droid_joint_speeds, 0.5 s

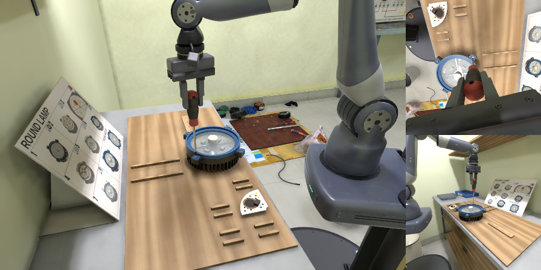R joints -7 27 72 0 81 65, 520 61 249, 0 0 -100, 84 54 0, 31. Torso joints 501. Camera 384 696 545, 15 -84 -52, -99 -16 -2

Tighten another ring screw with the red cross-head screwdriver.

[-0.01, 0.00, 0.00, -0.01, 0.00, -1.99, 0.80, 0.000]
